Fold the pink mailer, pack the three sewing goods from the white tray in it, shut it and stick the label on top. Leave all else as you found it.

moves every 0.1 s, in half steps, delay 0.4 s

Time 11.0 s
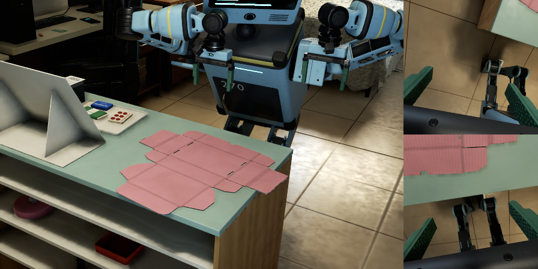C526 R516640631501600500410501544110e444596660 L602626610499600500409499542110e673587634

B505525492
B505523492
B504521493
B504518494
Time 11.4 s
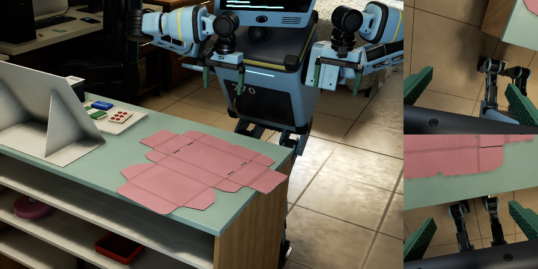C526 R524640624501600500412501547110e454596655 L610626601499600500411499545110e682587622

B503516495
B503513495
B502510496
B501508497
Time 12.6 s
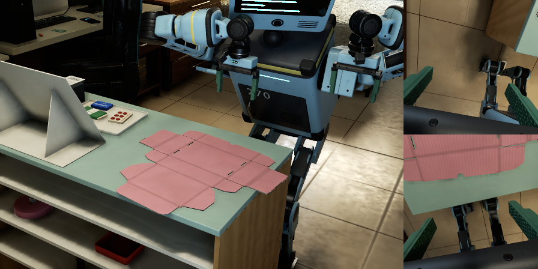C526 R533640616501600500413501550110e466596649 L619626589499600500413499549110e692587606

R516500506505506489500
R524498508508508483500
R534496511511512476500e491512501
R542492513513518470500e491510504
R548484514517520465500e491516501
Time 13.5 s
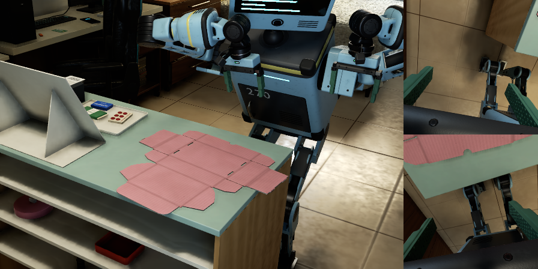C526 R541639618520598507421512560110e464599649 L619626589499600500413499549110e692587606

R555426500543538445500e482536505
R547412491551540442500e480542506
R533398478558540440500e482544505
R524398467564540441500e484540506
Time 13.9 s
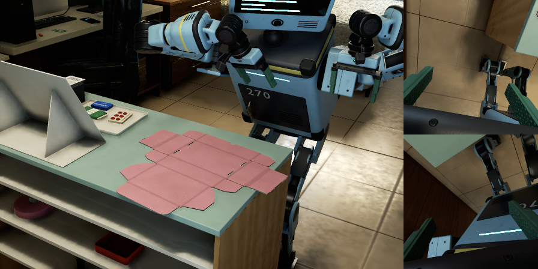C526 R555630621557580519444521580110e461604649 L619626589499600500413499549110e692587606

R528420467569536452500e491530501
R533444466573532461500e499520496
R533458459578532465500e501510497
R525468447582532467500e501510497
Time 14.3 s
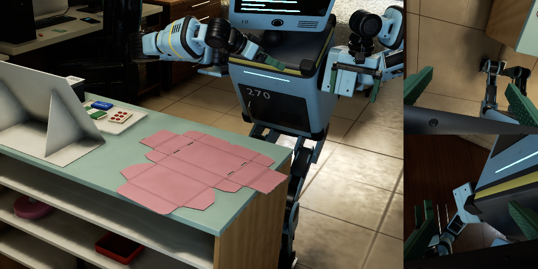C526 R563613619587545521473506596110e458612650 L619626589499600500413499549110e692587606

R515484435585532470500e499510498
R508498422590534469500e499510498
R501512415594536471500e501510497
R493530413595536473500
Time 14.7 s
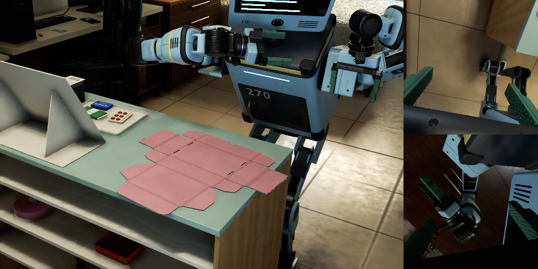C526 R570598609600502507495452588110e457616649 L619626589499600500413499549110e692587606

R486548413593538474500
R478566413594538476500
R474582421595540477500
R462592429594544479500
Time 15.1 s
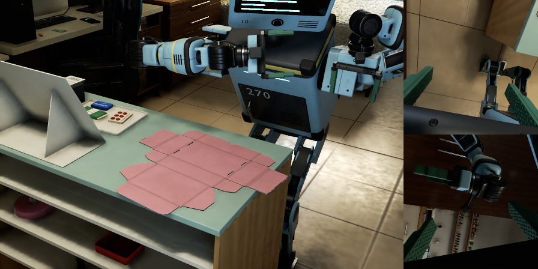C526 R571598592596485477495408538110e457618649 L619626589499600500413499549110e692587606

R436574425592550468500
R402548418588556456500
R384540423584560449500
R382546442582560446500
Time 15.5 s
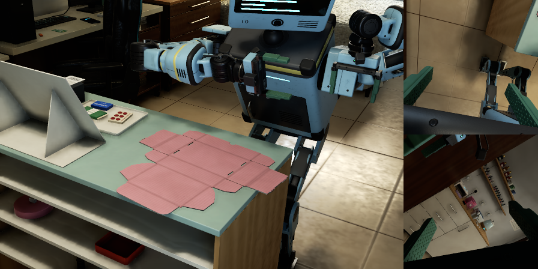C526 R566614574582498443478407471110e458620648 L619626589499600500413499549110e692587606

R389554463578558448500
R399558481575554450500e489526512
R410560498570552454500e491528511
R421562512567550456500e492522510
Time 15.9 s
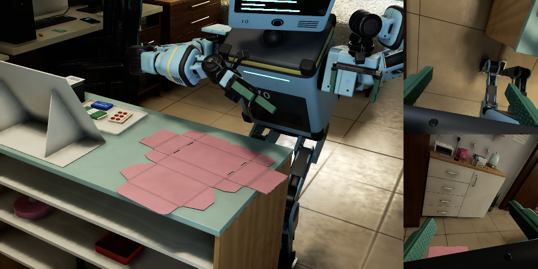C526 R545625558556521420433454442110e456623649 L618626589499600500413499549110e692587606

R431558522562546459500e490516514
R441554530559542463500e490516514
R449546536556538468500e494516509
R458540538551534471500e494514509
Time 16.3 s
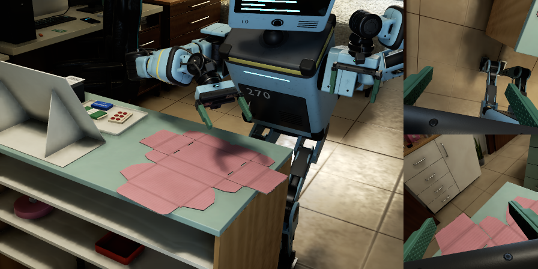C526 R524639556536549421407513466110e453629652 L618626589499600500413499549110e692587606

R466534539544530476500e496512508
R472528538539526479500e496510508
R478522536536522481500e496508508
R481518532532518486500e496508508
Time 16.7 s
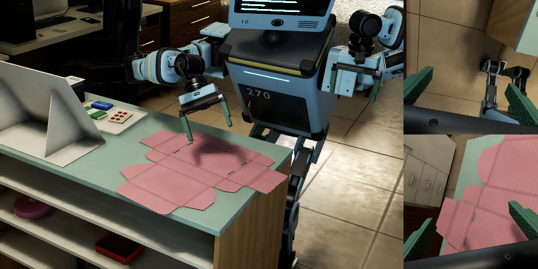C526 R513649562531569435410543503110e452633655 L619626589499600500413499549110e692587606

R484514527525516491500e498506504
R491510523519512492500
R494506516513508494500
R497504509509504496500
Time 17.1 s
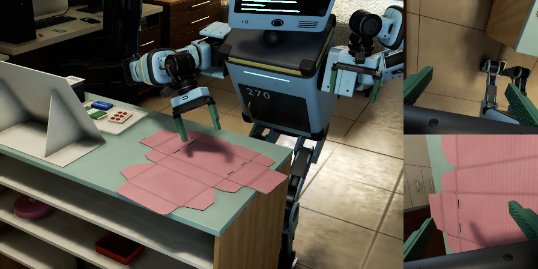C526 R506655571532582453424552538110e450635657 L619626589499600500413499549110e692587606

R498502504
R500500500500500500500
hold
hold
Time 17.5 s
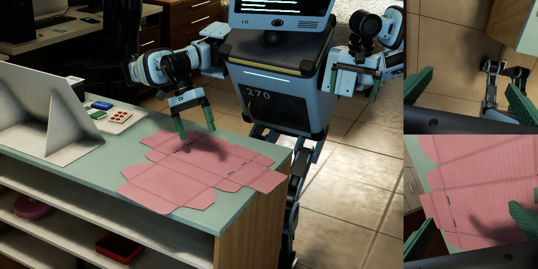C526 R504657575533586461430550550110e450636658 L619626589499600500413499549110e692587606

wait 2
L497502502502498503500
L492506503504496507500
L489508505508492509500
L486510507512488511500e506508498
L481512508514486514500e507510500
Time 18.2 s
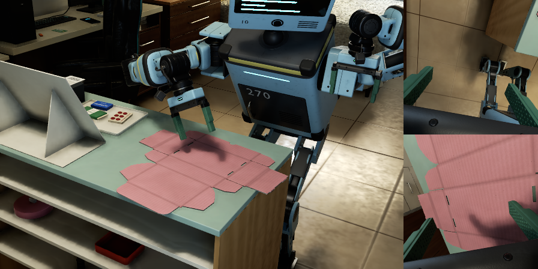C526 R504658576534586462430550551110e450636658 L619626589499600500413499549110e692587606

L475514509518484519500e511520498
L472514512522480522500e511526495
L467512512525476524500e513528494
L463508513529474526500e513534491
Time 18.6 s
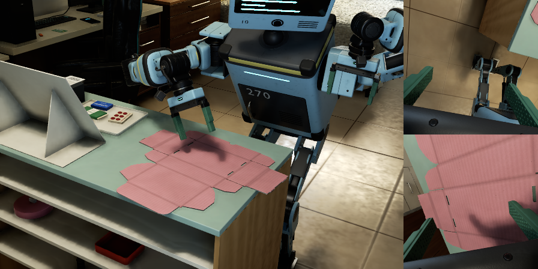C526 R504658576534586462430550551110e450636658 L616628590493600506410491543110e693589606

L458506513532470527500e512538489
L453502512538468528500e512540489
L449498510543466529500e512542489
L447494507548462528500e511546488
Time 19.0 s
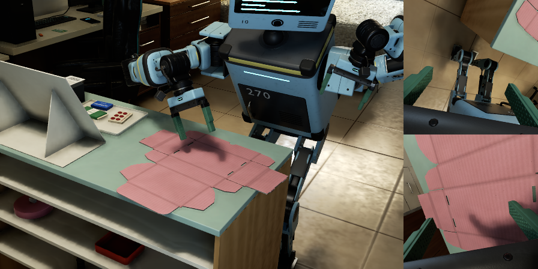C526 R504658576534586462430550551110e450636658 L610631592476595519408471527110e695594605

L446488502552460528500e510552486
L445484496559460528500e510554486
L443480487565458526500e503554483
L445478479570458523500e499556481
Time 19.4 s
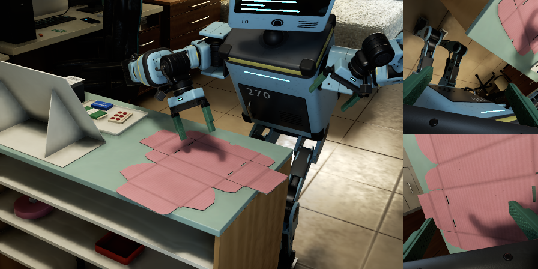C526 R504658576534586462430550551110e450636658 L600631595451580535414449494110e698602602

L445480472575460520500e497558478
L447486463580460516500e494562477
L448494455585460513500e491558479
L450502449590462510500e488558479
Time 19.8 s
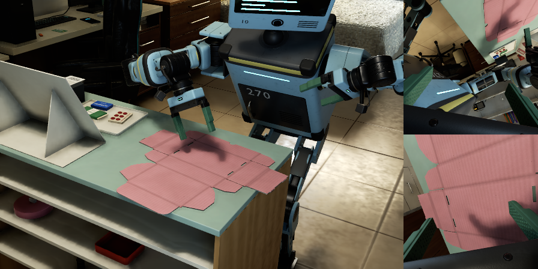C526 R504658576534586462430550551110e450636658 L588628594425549545434448446110e699613599

L450514442595464506500e482560476
L449520438597466505500e475558473
L446518433593468506500e470556469
L445508428587468507500e463554467
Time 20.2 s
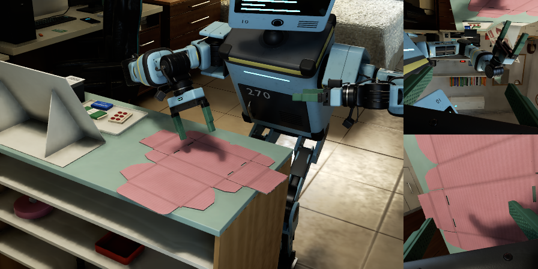C526 R504658576534586462430550551110e450636658 L578625587410516540457480412110e698626595

L447494424578470506500
L447488427573472505500
L447486434567474503500
L446492447565478500500e440526456
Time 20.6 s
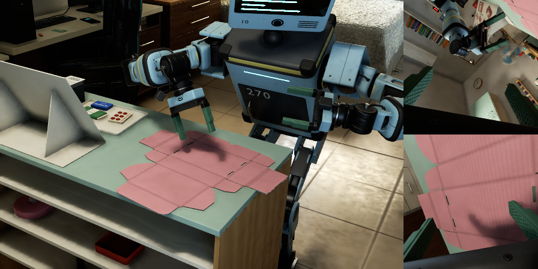C526 R504658576534586462430550551110e450636658 L566628572402488514482552416110e693639589

L444500463563482494500e434518455
L441510479560488489500
L440516497557490484500
L443524512555492478500
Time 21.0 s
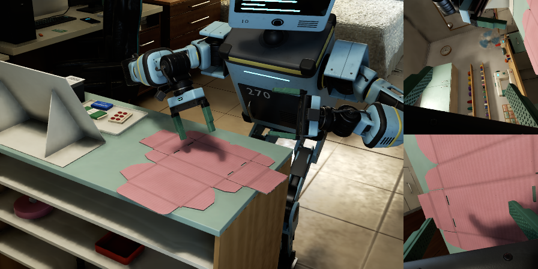C526 R504658576534586462430550551110e450636658 L554627557402485486493589455110e683648580

L446530527552496473500
L451534538547498469500e426474465
L457538548543498464500e426466468
L466542557541496461500e428464471
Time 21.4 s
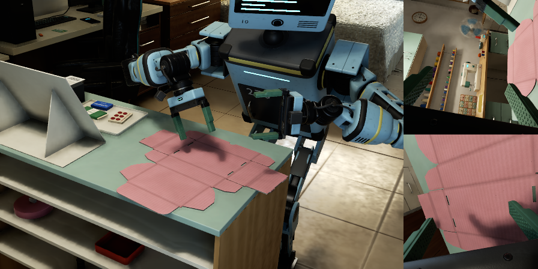C526 R504658576534586462430550551110e450636658 L543628552404499473500600494110e668650570

L476544562540496459500e427462477
L487542564536496457500e430460482
L497540567531496453500e428458485
L507536565528494452500e430456492
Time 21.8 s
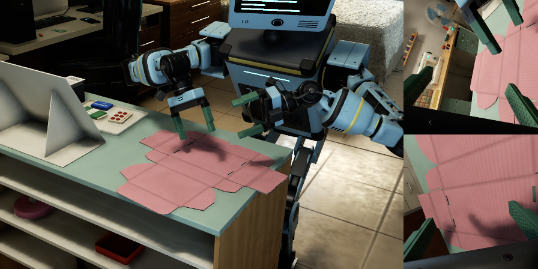C526 R504658576534586462430550551110e450636658 L530636560408533477523590536110e652645563

L516534564523492451500e436456494
L523530559518492452500e437456499
L528528556517492453500e437462503
L532526551515490454500e444464506
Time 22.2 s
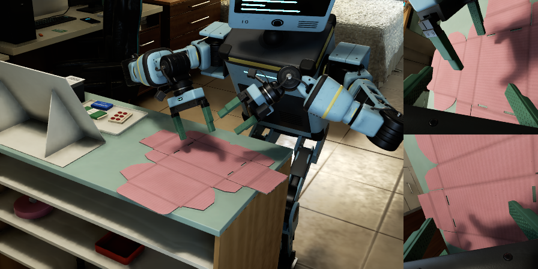C526 R504658576534586462430550551110e450636658 L526645574425565489548565559110e636637558

L533524546512490456500e448468508
L531520539509488460500e453470509
L529516533507488467500e461478509
L526512528506490470500e471480507
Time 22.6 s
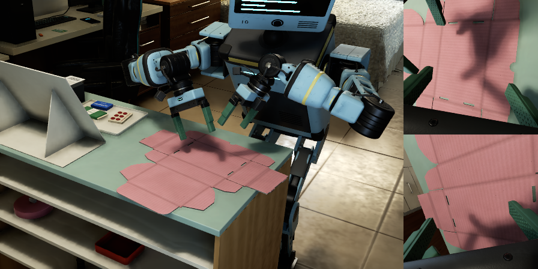C526 R504658576534586462430550551110e450636658 L530651587449586497561539569110e622628558

L524510525504492473500e474480508
L520508520502492477500
L517506515502494482500
L512502511501496487500
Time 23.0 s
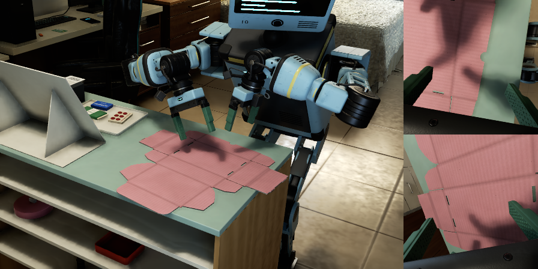C526 R504658576534586462430550551110e450636658 L537657597481598502562510578110e613622560

L507502507501498490500
hold
hold
hold
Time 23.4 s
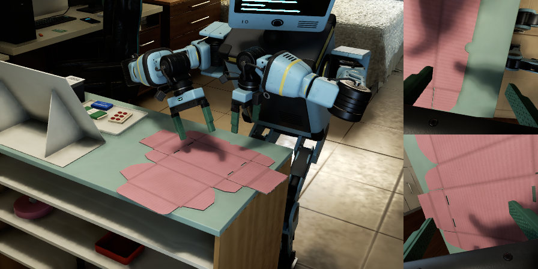C526 R504658576534586462430550551110e450636658 L542659602499600504559498581110e608619561

R500512500500500500478 L501510502500500500478
R497524499500500500460 L499522503500500500460
R497530499500500500460 L498528501500500500463
R500530500500500500460 L498526501500500500460
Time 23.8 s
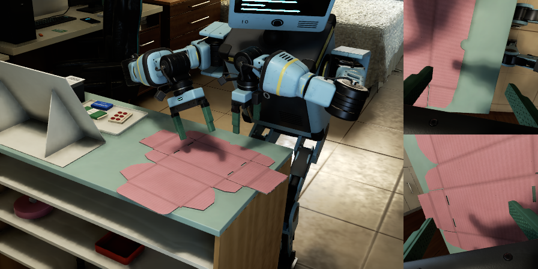C526 R504658576534586462430550551110e450636658 L542659603503600504558495582110e606619562

R500530500500500500465 L498524504500500500470
R499530498500500500460 L498526504500500500462
R497530499500500500472 L499526503e502506499
R498528501500502500464 L498526501500500500469
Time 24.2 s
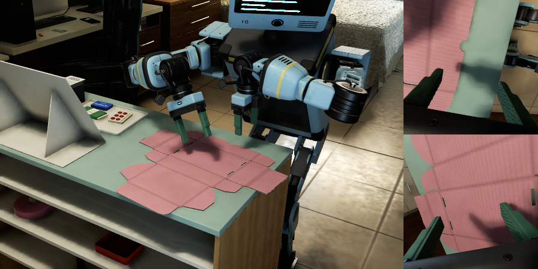C526 R503662576534586462430550551079e449639659 L542663603503600504558495582074e606621561

R500528500 L497524502
R499530498500500500500 L498526504
R499526498 L498524501
R498522501 L500522500
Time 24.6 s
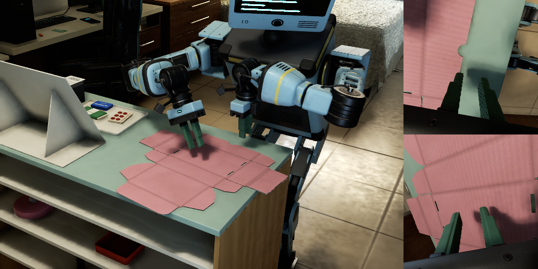C526 R503667575534586462430550551029e449642660 L542668604503600504557494582024e606623561

R498518501 L500518500
R500518500 L499516498
L499510498
hold
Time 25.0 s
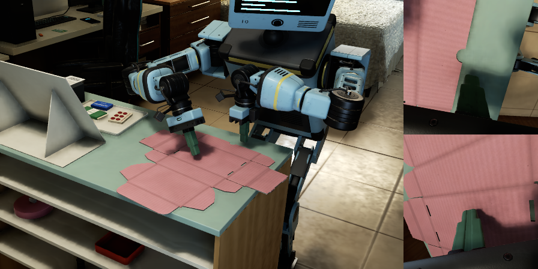C526 R503674575534586462430550552000e449645661 L541674604503600504557495582000e605626561

hold
R501518502 L498504494
R502526503 L495502489
R502526503 L492502484
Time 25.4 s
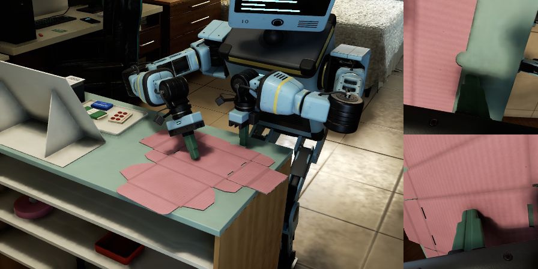C526 R503677576533586462430550552000e449647662 L541677604503600504557495582000e605628561

R502526503 L490502485
L493498490
L494496492
L494490492
L494482492
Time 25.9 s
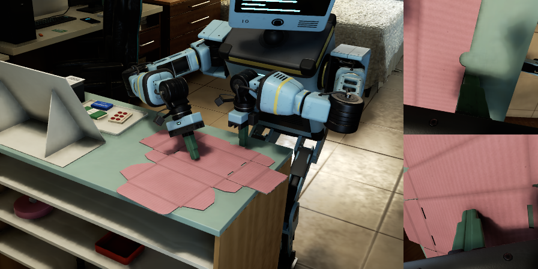C526 R503677576534585460431551551000e449647662 L541677602503600504558495582000e606628561

L492476491
L489472488
L488470486
L486470483
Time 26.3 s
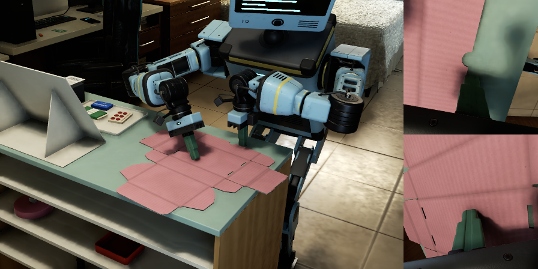C526 R503677576534585460431551551000e449648662 L540676602504600505558494581000e605628561

L484474479
L485478481498500504500
L494496492491500508500
L503516505484500513500
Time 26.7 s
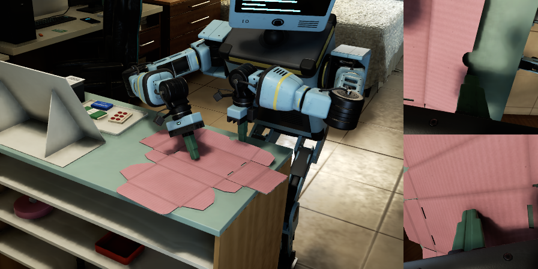C526 R503677576534585460431551551000e449648662 L540671601504600505558493581000e605625561

L509524513479498516500e511490498
L511524517474498519500e506492498
L509526513471500522500e502498499
L503530505473502520500e497498502
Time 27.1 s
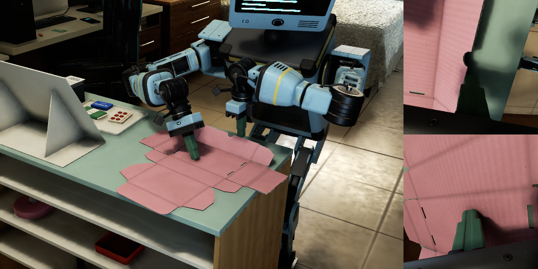C526 R503677576534585460431551551000e449648662 L538667599504600504558494581000e605623562

L492516488483502511500
L483502478495500503500
L482486476
L482474476
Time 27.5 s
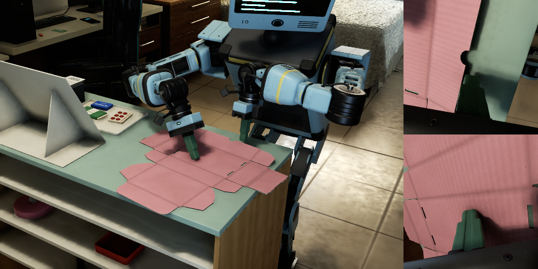C526 R503677576534585460431551551000e449648662 L541673603489598485556519581000e606623561

L478474471
L476480468
L472486461
L471492459
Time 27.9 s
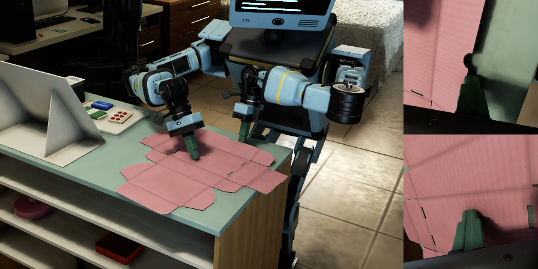C526 R503677576534585460431551551000e449647663 L539673600485596478556527578000e606621561

L473494460
L476496463
L479498468
L481502472502500499500
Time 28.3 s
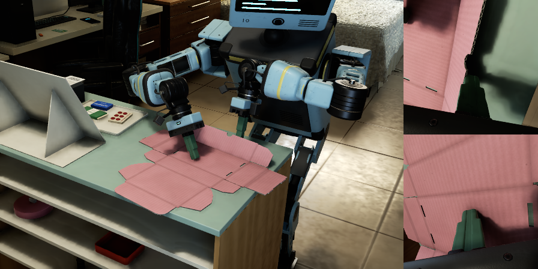C526 R503677576533585460431551551000e449647663 L536668596484596478556527578000e606619562

L481508472503500498500
L484514472503498498500
L485522474504498495500
L486528476504500495500
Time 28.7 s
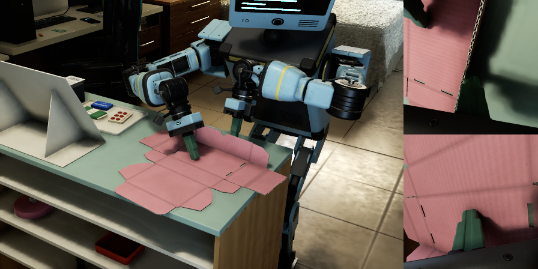C526 R503677576534585460431551551000e449647663 L532666590484596478556527579000e606619562

L488534479504500495500
L491536482505500497500
L493540486
L493548486
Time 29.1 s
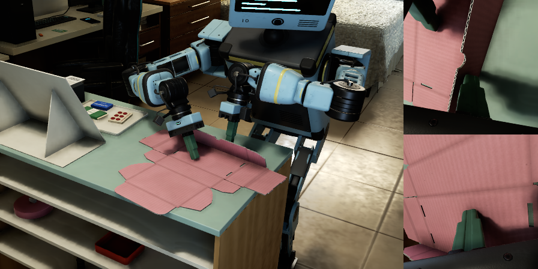C526 R503677576534585460431551551000e449647663 L528667585486597480556524579000e605620562

L494546487
R504526502 L495544489
hold
hold
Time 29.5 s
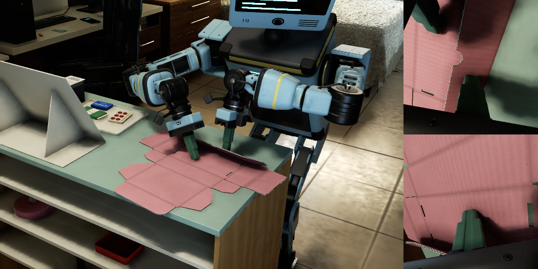C526 R503677576533585460431551551000e449647662 L526671582486597482556523579000e604623562

hold
hold
hold
hold
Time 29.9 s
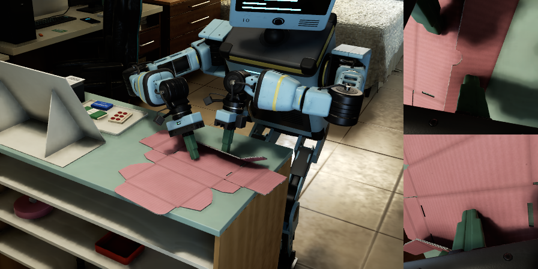C526 R503677576533585459431551551000e449647663 L525672581486597482556523579000e604624562

hold
hold
hold
hold
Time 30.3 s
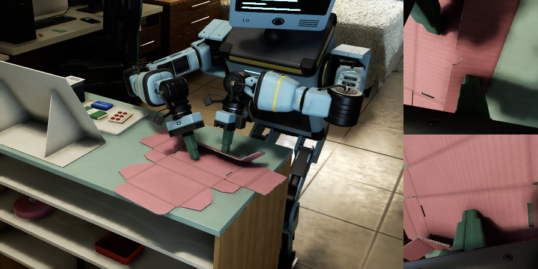C526 R503677576533585460431551551000e449647663 L525672581486597482556523579000e604624562

hold
hold
hold
hold
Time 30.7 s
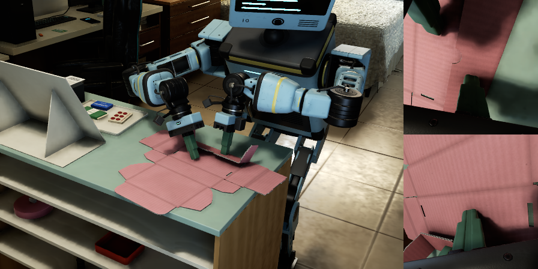C526 R503677576533585460431551551000e449647662 L525673581486597482556523580000e604624562

L510498508e498488501
L518472519504500495500
L525464531509500492500
L526468536512500489500
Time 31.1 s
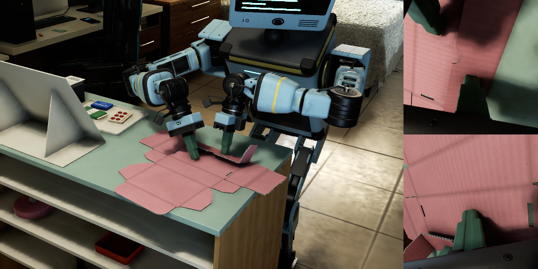C526 R503677576533585460431551551000e449647663 L525673580486597482556523580000e604624562

L529484541512500489500
L535496542510500493512
L552504523
L569506502503500498523
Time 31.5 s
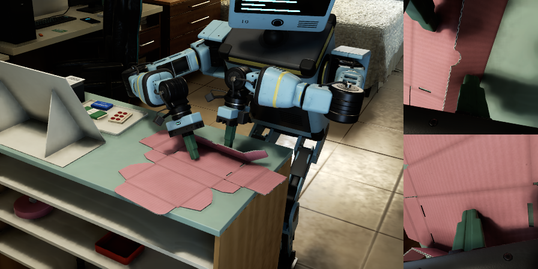C526 R503677576534585460431551551000e449647662 L528668585489598485557519580000e605621562

L575506491e574498485
L575504486502500499507e574498489
L573506480
L568508472502500499504
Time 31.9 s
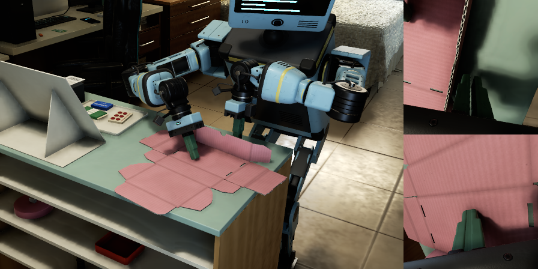C526 R503677576534585460431551551000e449647662 L537666592493599491558511581011e608621561

L546506460
L522504454500500500506
L503502450
L490502452501500497506
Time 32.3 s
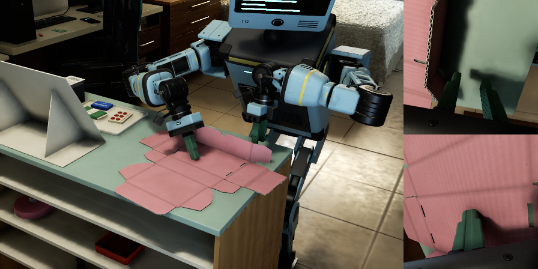C526 R503677576534585460431551551000e449647662 L553667589494599491558511581030e624621558

L478502459
L469504468
L460502476499500503500
L451502484501500504500
